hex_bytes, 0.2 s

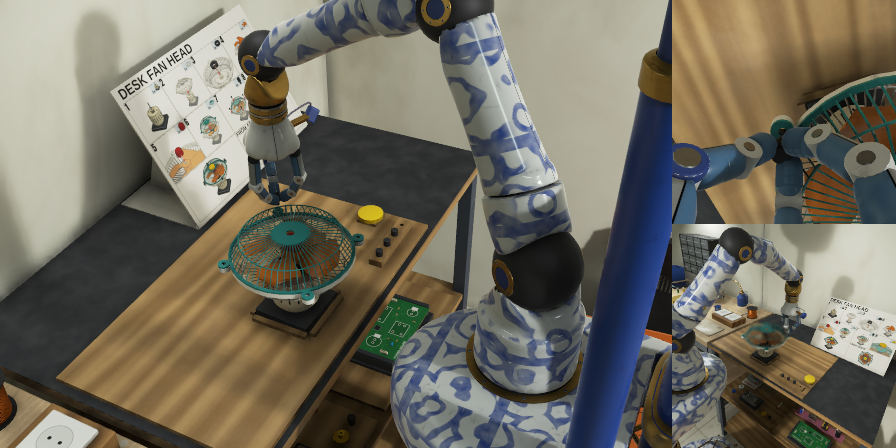R -130 793 1109, -1 100 -1, 26 -1 -97, 7, tips 0 -14 145, 12 1 146, -4 7 145. Base. Camera 960, -2 61 79, 100 4 0

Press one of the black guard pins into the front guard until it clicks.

7F7808835800800800E8B80D8008008008008007F77EF804800800800
